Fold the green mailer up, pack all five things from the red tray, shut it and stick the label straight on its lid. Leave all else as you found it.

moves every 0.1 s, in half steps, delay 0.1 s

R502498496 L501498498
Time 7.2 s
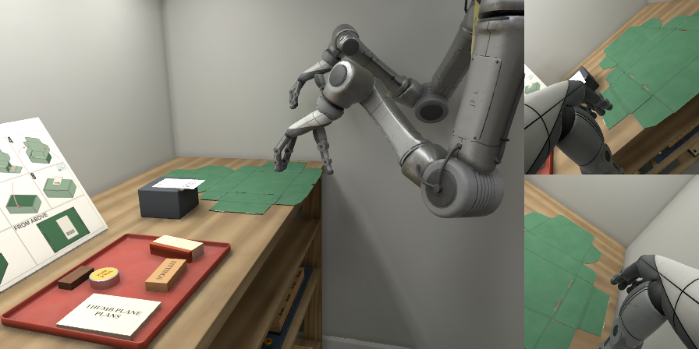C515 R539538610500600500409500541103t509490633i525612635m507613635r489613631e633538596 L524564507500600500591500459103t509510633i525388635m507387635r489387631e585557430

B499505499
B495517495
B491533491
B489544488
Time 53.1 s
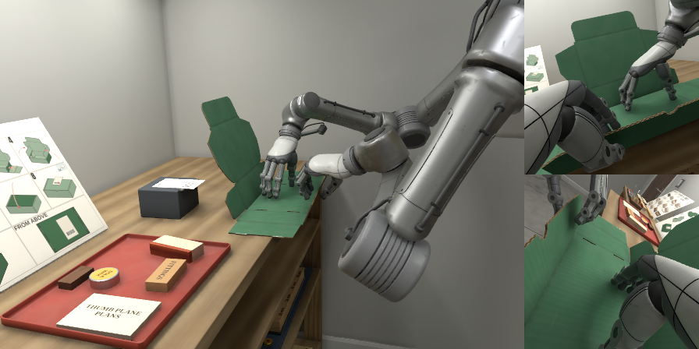C515 R512590546497600497448496415103t509489633i524612635m507613635r489613631e609554572 L531580508485586549590532472027t515472634i524429635m506429635r488428632e541569394

Lt498511500i500489500m500489500r500489500
Rt501505501 Lt498510500i500490500m500490500r500489500
Lt499506500
Rt501505502 Lt500502500
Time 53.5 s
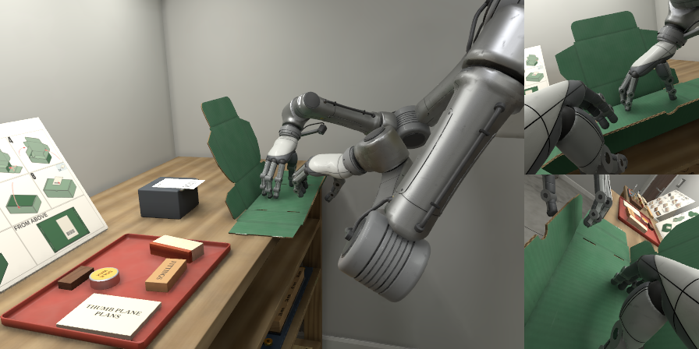C515 R512590546497600498448496415103t509489632i524612635m507613635r489613631e609554572 L531580508485586549590532472050t513483634i525416635m506416635r488416632e541569394

Rt501506502 Lm500499500
hold
L500498500
Rt501506502 L499496497
L499496497
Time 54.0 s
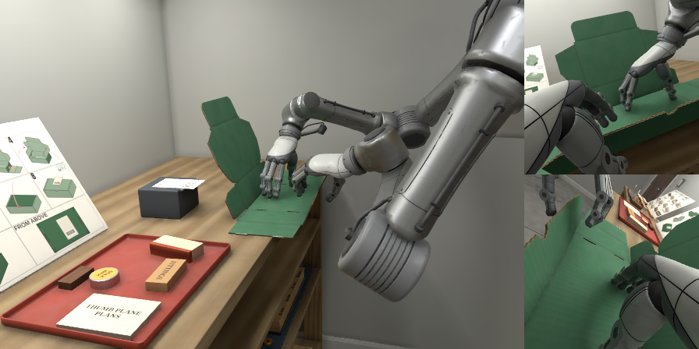C515 R513590546497600498448497415103t509489633i524612635m507613635r489613631e609554572 L531580508485586549590532472053t513484634i525415635m506415635r488414632e541569394

L503486490
Rt501506502 L505466480
L502450468501500498500e488490488
L496444458503500495500e483484476
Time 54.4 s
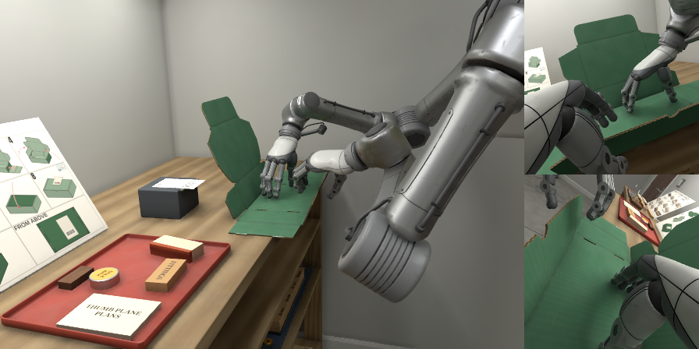C515 R513590546497600498448496415103t509490633i524612635m507613635r489613631e609554572 L532576506485586549590532472053t513484634i525415635m506415635r488414632e541569393

L470458447506500487500e480472441
L428488438514500476500e480454395
L397510429519502467500e483434362
L385518426522502464500e488422361
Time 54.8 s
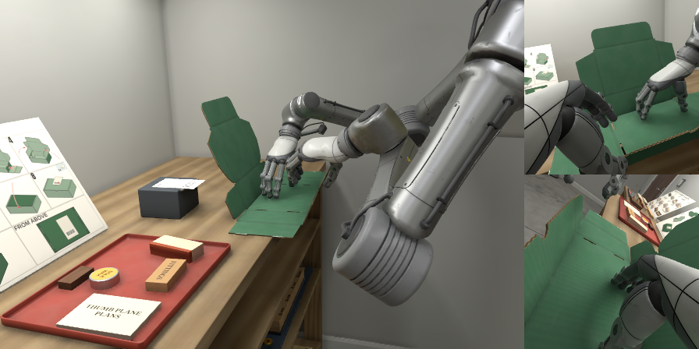C515 R513590546497600498448497414103t509490633i524612635m507613635r489613631e609553572 L525568495493584554593525473053t513484634i525415635m506415635r488414632e537563380

L381522433524502465500e492420385
L381530448519500469500e489432423
L378540476515498478500e478456472
L382552509508498488500
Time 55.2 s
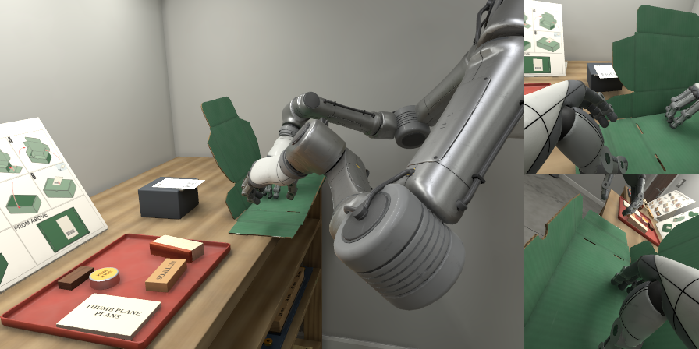C515 R513590546497600498448496415103t509489633i524612635m506613635r489613631e609554572 L502573482515574565596504473053t513484634i525415635m506415635r488413632e534547356

L404552542
Rt501507502 L437542569
L479528574
Rm499501502 L516514563
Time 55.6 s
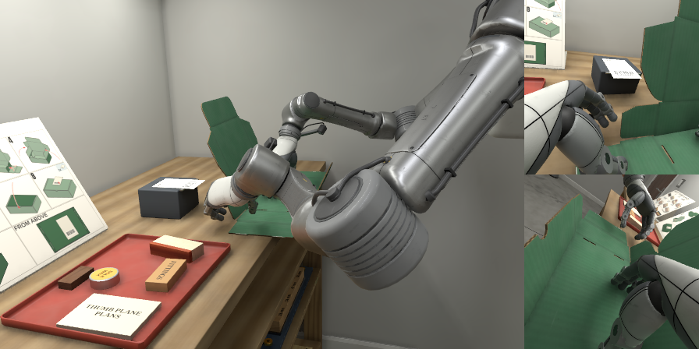C515 R512590546497600498448496415103t509489633i524612635m507613635r489613631e609554572 L482583490519571568596499473053t513484634i525415635m506415635r488413632e527547365

L543504539
L560498509e526524502
L565494499e527520491
L564490511e522522504
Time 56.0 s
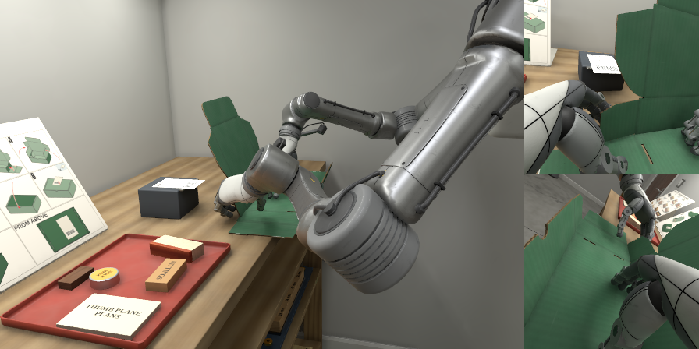C515 R512590546497600497448496415103t509490633i524612635m507613636r489613631e609554572 L489584498518571568597500474053t513484634i525413635m506415635r488413632e529553372

L556492532504502500500e518528522
L544494551508502497500e516532539
L526502560513500495500e519536547
L509508563521500494500i500502500
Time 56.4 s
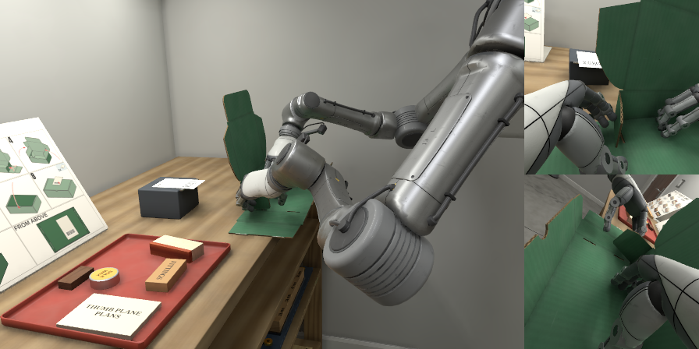C515 R513590546497600497448496415103t509490633i524612635m507613636r489613631e609554572 L502582505519568571597500474053t513484634i525414635m506415635r488413632e535561378

L499506538518500495500i500502501
Rm499500501 L497496496505500498500
L502488454489492508500
L513486424476480522500i500499500
